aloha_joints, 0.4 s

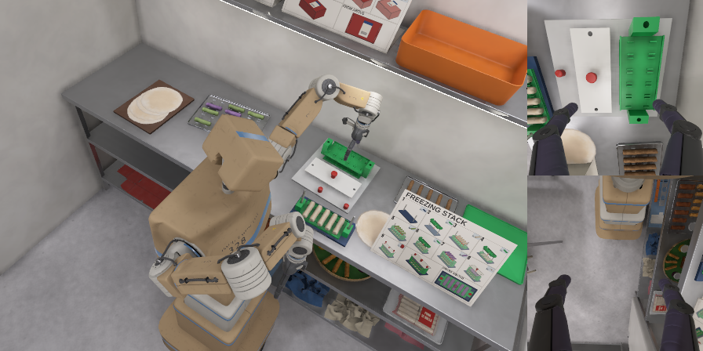R joints 136 -1 -103 107 -61 39 113, 282 -33 242, 0 0 -100, 0 100 0, 126, tips 0 -74 146, 0 74 147. L joints -3 121 -28 80 -64 37 -11, 216 678 171, 0 -1 -100, 4 100 -1, 112, tips 0 64 146, 0 -64 147. Torso joints 532. Base. Camera 403 -583 1414, -27 57 -78, 85 53 9
[-0.051, 2.109, -0.493, 1.391, -1.110, 0.638, -0.191, 0.89, 0.000, 0.064, 0.146, 0.000, -0.064, 0.147, 2.376, -0.025, -1.794, 1.862, -1.072, 0.682, 1.975, 1.00, 0.000, -0.074, 0.146, 0.000, 0.074, 0.147, 0.532, 0.000, 0.000, 0.000]

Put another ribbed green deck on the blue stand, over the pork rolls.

[-0.315, 1.987, -0.485, 1.090, -0.954, 0.718, -0.338, 0.88, 0.000, 0.065, 0.146, 0.000, -0.064, 0.147, 2.377, -0.023, -1.794, 1.864, -1.073, 0.683, 1.975, 1.00, 0.000, -0.074, 0.146, 0.000, 0.074, 0.147, 0.532, 0.000, 0.000, 0.000]
